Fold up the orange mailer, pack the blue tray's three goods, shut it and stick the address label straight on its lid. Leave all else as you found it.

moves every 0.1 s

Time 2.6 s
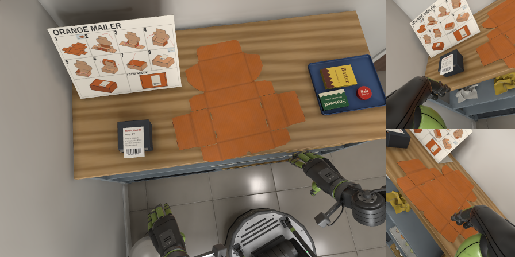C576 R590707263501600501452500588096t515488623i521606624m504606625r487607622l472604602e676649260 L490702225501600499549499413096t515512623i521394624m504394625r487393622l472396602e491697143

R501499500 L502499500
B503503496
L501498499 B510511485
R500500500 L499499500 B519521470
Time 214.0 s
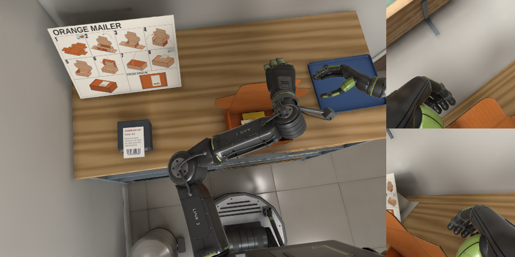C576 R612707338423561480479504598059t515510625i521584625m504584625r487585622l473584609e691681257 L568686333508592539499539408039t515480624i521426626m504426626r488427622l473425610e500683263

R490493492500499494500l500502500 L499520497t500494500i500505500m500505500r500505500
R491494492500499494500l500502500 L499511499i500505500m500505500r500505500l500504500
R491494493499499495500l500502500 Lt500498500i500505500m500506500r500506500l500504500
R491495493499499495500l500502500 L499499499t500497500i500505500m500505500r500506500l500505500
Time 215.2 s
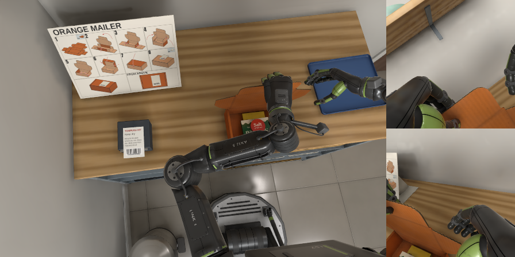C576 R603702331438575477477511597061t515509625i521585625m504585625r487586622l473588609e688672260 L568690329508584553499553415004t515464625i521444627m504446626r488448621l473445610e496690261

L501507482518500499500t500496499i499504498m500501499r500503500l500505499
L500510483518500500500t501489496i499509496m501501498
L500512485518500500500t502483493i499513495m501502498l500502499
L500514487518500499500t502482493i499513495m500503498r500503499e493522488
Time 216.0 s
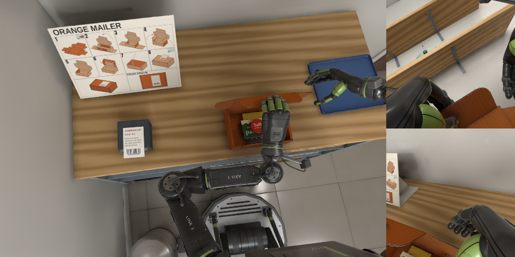C576 R603702331438575477477511597061t515509625i521585625m504585625r487586622l473588609e688672260 L569697318508542590499591458000t515458623i521445626m504446624r487448622l473447609e490709251

L499524497517499499500
L499523498516499499500l500501500e502517490
R497499499t500499500r500499500l500499500 L499520499515500499500
R487499497t500504500i500497500m500498500 L498517500514500499500i500510496l499499500
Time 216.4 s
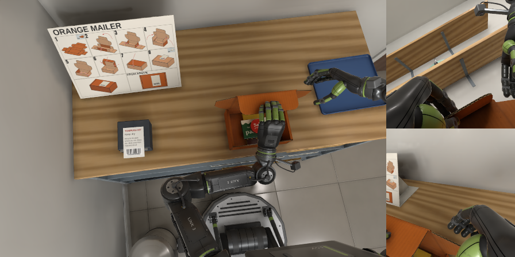C576 R602702331438575477477511597062t515508625i521585625m504585625r487586622l473587609e688672261 L569703318508518598500598482000t515461624i521447625m504447624r488447622l473448609e491716246

R475500495t500499500i500499500m500499500e490494509 L499516501513500499500
R470501495t500506500i500496500m500498500 L498515502511500499500
R470501496t500499500i500501500m500501500 L498513502509500499500
R470501496m500501500 L499510502505500499500
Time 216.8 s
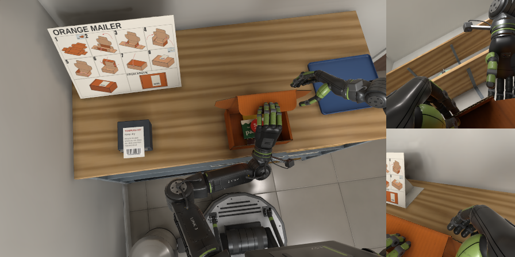C576 R590703329438575477477511597058t515511625i521583625m504584625r487585622l473587609e683670265 L569707318508500600500600500000t515461624i522447625m504446625r488446623l472447609e493720245

R472502496t500503500i500497500m500496500r500495500l500495500 Lt502488496i499506498m500504499r501506497
R482505497t500505500i500496500m500498500r500494500 L499506501500500500500t501496498i500502499m500502499r500502499
R493508497501500500500t500503500i500496500m500496500r500496500 L499506500501500500500t500501500i500499500m500499500r500499500l500499500
R499507498502500500500t500504500i500495500m500495500r500495500l500496500 Lt500503500i500497500m500497500r500498500l500497500
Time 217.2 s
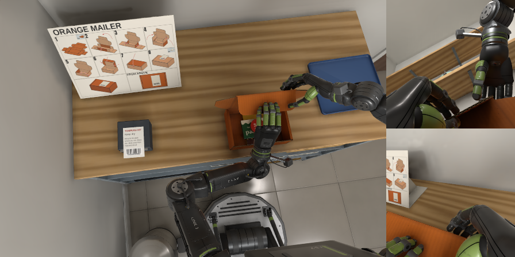C576 R583706328438576478477510597051t515514625i521579625m504580625r487580622l473582609e679671268 L569708318508497600499600503003t515462624i522445626m504444625r487444623l472447609e494721245

R500504498i500495500m500495500r500495500l500495500 L499504498500500499500t500501500i500500499m500500499r500501500l500498500
Rt500504500m500496500 L499505493t500503500i500499499m500499499r500500499l500497500
Rt500504499m500499500 L500506489t500509500i500490499m500492499r500490499l499490500
Rt500508498i500497499m500499499r500496500l500496500 L500505491i500488500m500490500e500500498
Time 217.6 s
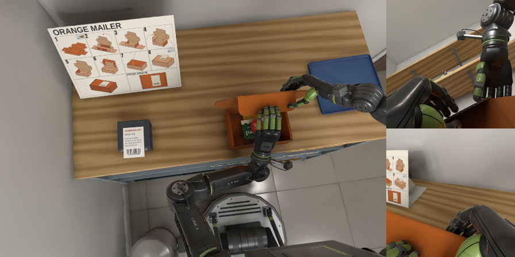C576 R584707328438576478477509597043t516517625i521575625m504576625r487575622l473577609e680671267 L570710315508497600500600503016t515469624i522438625m504438624r487437623l472439609e494722244

R500499499501500500500t500507499r500496500 Li499491501r501491498l500491501
Rt499508499i500496500m500498500r500495500l500495500 L499499500500500500500t500502501i499498501m500498501r500498499l501494500
Rt499508499i500496500m500498500r500498499
R499500499t499510499i500495500m500497500r500498499 Ll500498500
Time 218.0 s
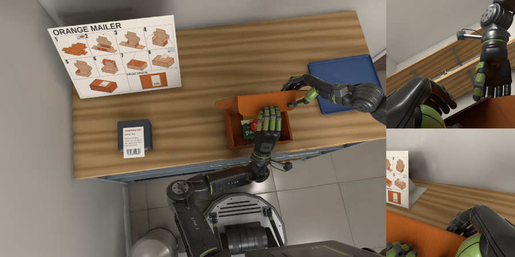C576 R584707328438576479477508597038t517520624i521573625m504574625r487572622l473572609e680671267 L570710315508497600500600503024t515472625i521433626m504433625r487432621l473431609e494722244

Rt499510499i500495499m500497500r500498499l500498500 Lr500501500
Rt498506499i500497499m500498500r500499500
Rt498503500m500499500
Rt499501500i500499500 L499500497t500502500i500498500m500498500r500498500l500498500
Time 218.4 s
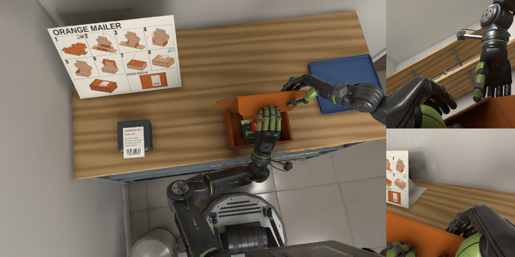C576 R584707328438576479477508597035t517522624i521571625m504572625r487572621l473570609e680671267 L570710315508497600500600503024t515472625i521434626m504433625r487433621l472431609e494722244

R499503499502500501500t500501500 L500505488
R500506500505500501500t498500500i500502500r500497500l500501500 L500509479t500505500i500496500m500496500r500495500l500496500
R500509501506500501500t498508499i500498500m500499500r500496500l500499500 L492504480498501499500t500509500i500492500m500492500r500492500l500492500
R499509501506500501500 L482498486496502498500r500493500
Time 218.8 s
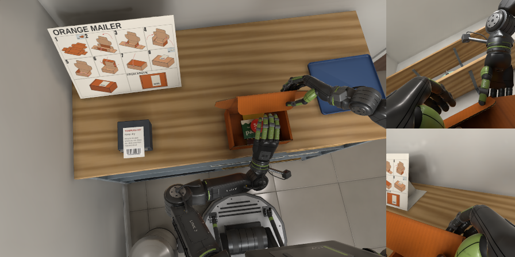C576 R584709329437576483477502597032t519525624i521571625m504571625r487568621l473570609e681673266 L568713308509500600501600500038t515480625i521427626m504426625r487426621l472424609e492724241

R498508502506500501500 L476495490491504496500
R498508502505500501500 L475494491487506494500e469487489
R499508502503500501500 L476493492485507493500
R500506503 L477493492485507493500
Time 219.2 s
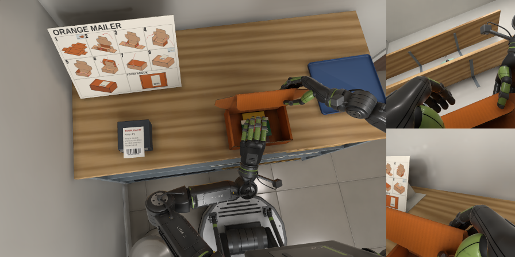C576 R584712330435575488476496597028t518528624i521570625m504571625r487567621l473569609e681675266 L558711304519518597509597480043t514482625i521424626m504424625r487423621l472422609e479719235

R500505504t497505499i500496499m500497500r500498500l500498500 L476493493485507493500
R500504503t497506499 L475493495485507493500
R500503503t497507498i499495499r500498500 L475493497486507493500e470473483
R500503503t498507498i499495499m500498499r500498500l500498500 L475493498486507493500
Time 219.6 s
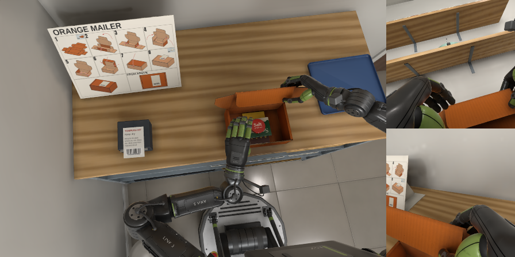C576 R583713332435575488476496597021t518532623i521567624m504568625r487565621l473567609e681676267 L547709302532536588517589457043t514482625i521424626m504424625r487423621l472421609e465709227

R500502502t498507498i500494499m500497499 L476494499485507493500
Rt498507498 L476493499485507493500
Rt498507498i500495499m500498500r500499500 L476493500485507494500
Rt498509498i499494499m500498500r500499500l499499500 L476493500485507494500
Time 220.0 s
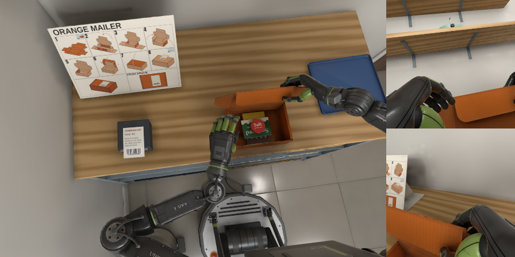C576 R583714332435575488476496597015t518535622i521565624m504565624r487564621l473566609e680676267 L537707302545551573520574436043t514482625i521424626m504424625r487423621l472421609e454696217

R501499498i499493499m500498500r500499500 L475493501485506494500
R501498496t499510497i500492498m500497499r500498500l500498500 L475493501485506494500
R501497495t500511496i500491497m500497499r500498500l500497500 L476494502484507493500
R501495494t500508497i500493498l500498500 L476495503484507493500
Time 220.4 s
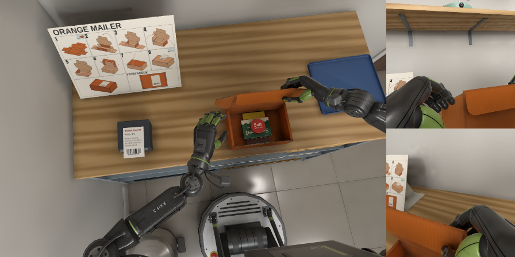C576 R583714331436576488477496597009t517539622i521563624m504562623r487562621l472563609e681676266 L526706302558561555520555419043t514482625i521424626m504424625r487423621l472421609e448684205

R500493494500500500500t500501500i500499500m500500501r500501500l500501500 L478496507486507494500
R500492494t501497501i500502501m500502501r500502500l500503500 L481497510486506494500
R500492495498500499500t501496500i500504500m500504500r500504500l500505500 L487498512488505494500
R501493497496500499500t500496500i500505500m500505500r500506500l500506500 L493499512490505495500
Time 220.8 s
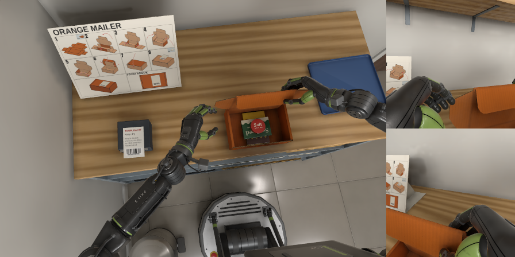C576 R583711329436576486477498597020t517532623i521567625m504567624r487565622l472567609e682675266 L519705306568563537516536408043t514482625i521424626m504424625r487423621l472421609e447676203

R500493497496500499500t500498500m500504500l500505500 L497501512490505496500
R500494497497500499500r500503500 L495497511493502497500
R501496497498500500500t500501499m500500499 L495496506e503486507
Ri499499500 Le500503501
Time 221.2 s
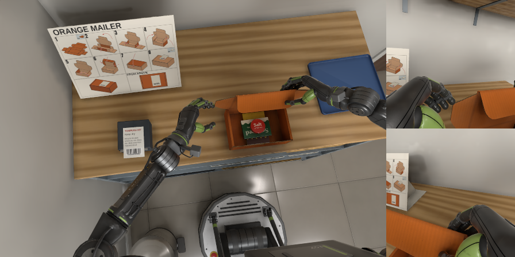C576 R583709328437576483477502597028t517528623i521571625m504571625r487570622l472571609e681673266 L517705310572563530514528405043t514482625i521424626m504424625r487423621l472421609e448666208

Rt500503499 Le498511498
R500499499t500504499r500499500 Le498512498
Rt500505499i500498499 Le499513500
Le499513500
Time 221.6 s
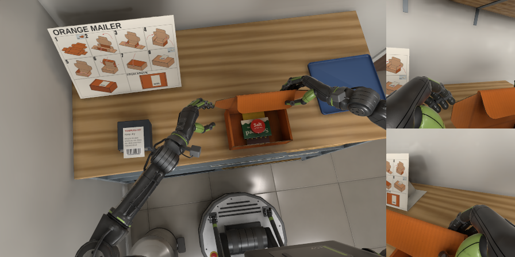C576 R583709328437576483477502597028t517528623i520571625m504571624r487570622l472571609e681673266 L517705309571563530514528405043t514482625i521424626m504424625r487423621l472421609e448671208

Rt500506499i500497499m501498499r500499499e499501502 Le500512500
Re499500502 Le500512499
Le501512500
Rt500506499m500498500r500499500 Le501513500
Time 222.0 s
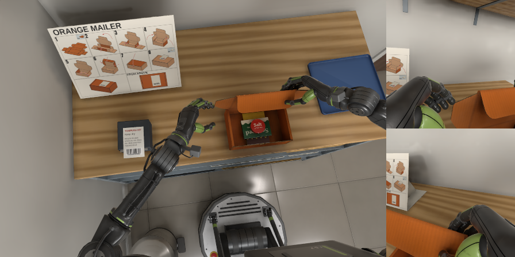C576 R583709328437576483477502597026t517530623i520571625m505570624r487569621l472571609e681673266 L517705309571563530514528405043t514482625i521424626m504424625r487423621l472421609e448676207

Ri501497500 Le501514500
Rt500506498 Le501513500
Rr501498500 Le501512500
R501498498499500500500t499498499i500501500m499502500r501504500l500506500 L500500503498501499500e503513505
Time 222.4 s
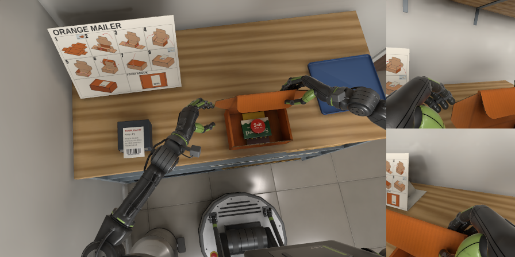C576 R583709328437576483477503597025t518531623i521571625m505570624r488569621l472571609e681673266 L517705310572563529514528405043t514482625i521424626m504424625r487423621l472421609e448682206

R501493498496500499500t497494501i500502500m499503501r501506500 L498501514491503496500e506513516
R500488498493500498500t497491501i500504500m499505501r500506500 L497502523486506494500e510510528
R500486498493500498500t497491501i500503500 L497502526485507493500e513508533
R502486498496500499500t497488500i500506500m500505500r499504500l500504500 L498501525487506494500
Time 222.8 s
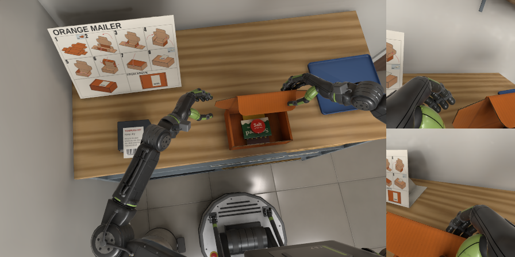C576 R583705328439575476477512597040t515521624i521575625m504575625r488576621l473577609e679670268 L516706319579560510508507401043t514482625i521424626m504424625r487423621l472421609e452687217

R507484499t498490500i500503500m500503500 L499501523492505496500
R517485500t499495500 L500500518496503498500
R532489502t501500500e514499489 L500500509
R541495505500500502500t501504500r500499500l500499500e518503485 L501499501500499500500
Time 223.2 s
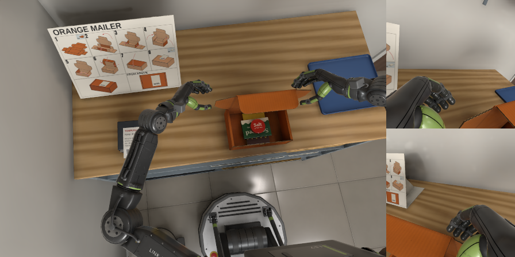C576 R593700329438575476478512597049t514514624i521578625m504578625r487578621l473580609e683669265 L515707325582558504504501400043t514482625i521424626m504424625r487423621l472421609e457689226

R538504508502500507500t502510500i500496500m500498500 L501499498
R531511510503501510500t501503500i500499500m500499500
R528512513503502511500t501509500i500495500m500497500r500499500l500499500
R527513513504501512500t500497500i500501500m501500500
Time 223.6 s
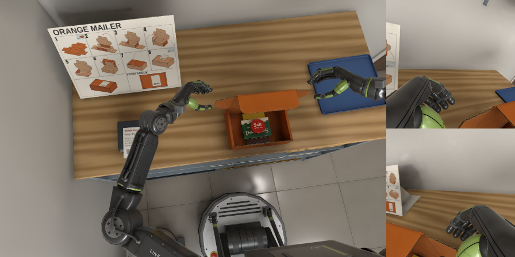C576 R606704334428566480478505597037t516522624i521574625m504576625r487577621l473579609e690676258 L515707325581558504504501400043t514482625i521424626m504424625r487423621l472421609e456689226

R528513512504501512500
R524510509503502510500m500501500
R512504504
R503500500
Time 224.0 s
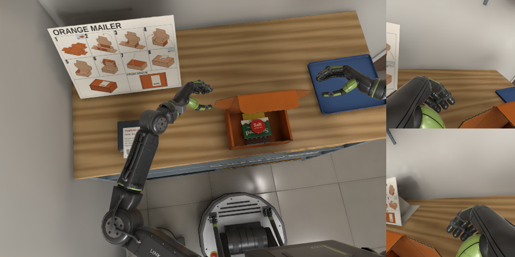C576 R614708338420558483479499598044t515517624i521576625m504576625r487577621l473579609e693684255 L515707325581558504504501400043t514482625i521424626m504424625r487423621l472421609e456689226

hold
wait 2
R500499499
L501498499
R499499498 L501498498
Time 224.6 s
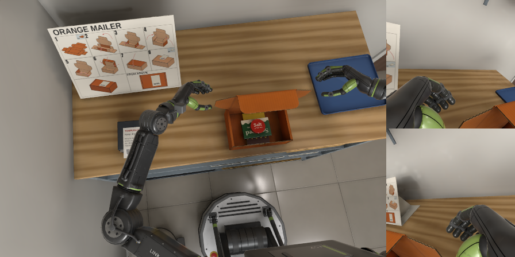C576 R614708338420558483479500598044t515517624i521576625m504576625r487577621l473579609e693684255 L515707325581558504504501400043t514482625i521424626m504424625r487423621l472421609e456689226

L501499498
hold
L500499499
Rt500502500i500498500m500498500r500498500l500498500 L501499499t501498500i500502500m500502500r500502500l500502500
R492504496t500504500i500499500m500499500 L508504498
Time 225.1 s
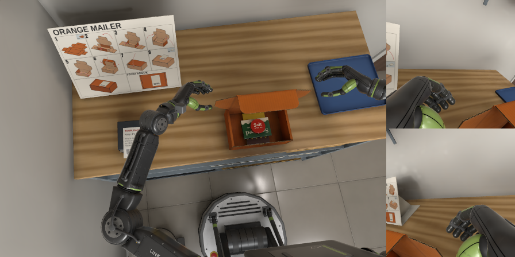C576 R614708338420558483479500598044t515518624i521576625m504576625r487576621l473578609e693684255 L516707325581558504504501400043t515482625i521425626m504424625r487424621l472422609e456689226

R481511493t500502500i500498500m500498500r500498500e496501504 L517511496t500495500i500504500m500504500r500503500l500504500
R476515492t500503500i500496500m500495500r500495500l500496500e494502506 L522515497500499500500t500496499m500501499r500504500l500504500
R478515494t500503500r500496500l500496500e494505505 L522515499t500497500i500503500m500502500r500502500
R486511496t500501500i500500501m500501500e495503505 L515510499t500496499i500503499r500502500
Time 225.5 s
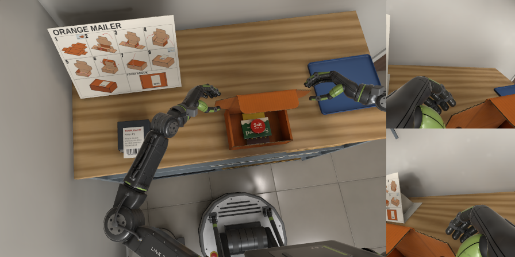C576 R605714335420558483479499598035t515521624i521572625m504571625r487572621l473574609e691685256 L524713325581558505505501400034t515477624i521429626m504427625r487428621l472426609e458691227

R495503498t500506500i500498500m500500499e498501502 Lt500499500i500501499
Rt500499500i500499500m500499500 Lm500502500
R500498498t500504500i500496499m500497500r500496500l500496500 Lt500498500i500502500m500504500r500503500l500504500
Ri500495500m500496501 Lt500497500m500505500r500504500
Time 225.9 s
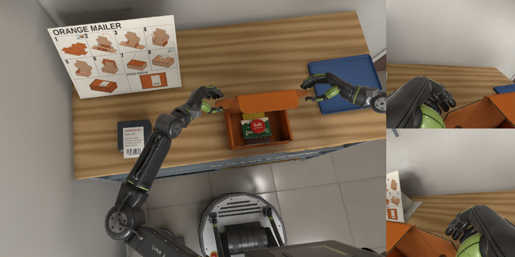C576 R603715335420558483479499598032t515523624i521570625m504571625r487570621l473572609e691685257 L525714325581558505505501400030t515476624i521430625m504430625r487429621l472428609e458691228

Rm500496500 Li500503501
Rt500501500i500500501m500499500 Lt500498500i500500501m500501500r500502500
Rt500507499i500498499m500499499l500499500 Li500501500m500501500
Rt500499500i500499500m500499500 Lt500496499i500503499m500502499
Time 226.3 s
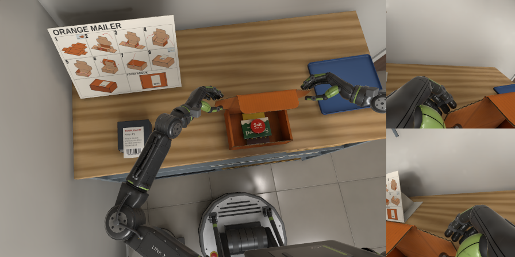C576 R603715335420558483479499598024t515528624i521567625m504568625r487567621l473569609e691685257 L525714325581558505505501400025t515473624i521433626m504433625r487433621l472431609e458691228

Rt500503499i500496499m500498500r500496500l500495500 Lt500498500i500505500m500504500r500503500l500504500
Rt500501501i500496501m500496501l500496500 Lt499500500i500501500m501500500r500504500l500505500
Ri500497500m500496500 Lt500496499i500502499m500501500
Rt499502501m500497500 Lt500501500i500501500
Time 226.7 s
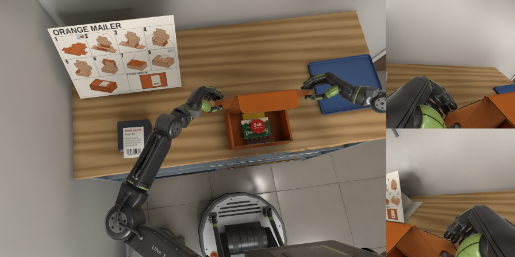C576 R603715335420558483479499598018t516530624i521563626m504564625r487563621l473565609e691685257 L525714325581558505505501400020t515470624i521436625m504435625r487437621l472435609e458691228

Rt500503499i500497499 Lt500496500i500504500m500502500
Rt500501500i500501500 Lt501492498i500506499m500503499
Ri500501500 Lt500500501i500501500m500501500
Lt500500501i500500501
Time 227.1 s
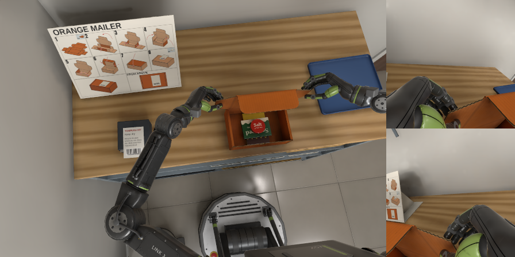C576 R603715335420558483479499598016t515532624i521562625m504562625r487563621l473565609e691685257 L525714325581558505505501400013t515467624i521440625m504438625r488437621l472435609e458691228

Rt500503500i500497500m500497500r500497500l500496500 Lt499503502m500501501r500502500l500503500
Rt500503499i500499500m500499500r500496500 Lt500499500i500501500m500501500r500504500l500504500
Rt500502500i500499500m500498500r500498500 Lt500493498i500504499m500503500
Rt500503500i500499500r500498500 Lt500498500i500502500m500501500
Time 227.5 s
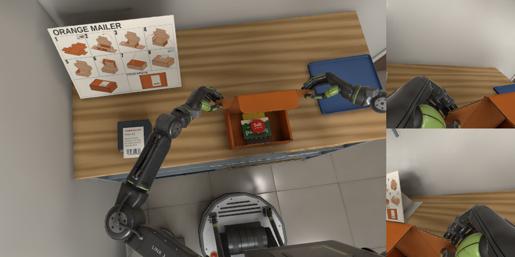C576 R603715335420558483479499598012t515534624i521561625m504560625r487560621l473561609e691685257 L525714325581558505505501400008t515464623i521442625m504440625r488441621l472439609e458691228

Rt500500501m500498500 Lt500495499i500503499m500501500
Rt500503499i500498500 Lt500501501i500499500m500502500
Rt500502500m500498500r500498500l500497500 Lt500498500i500502500m500501500r500506500l500505500
Rt500504500i500496500m500495500r500495500l500495500 Lt500500501i500500501m500502500r500502500l500503500
Ri500496500l500495500 Lt500496500i500504500m500505500r500505500l501506500
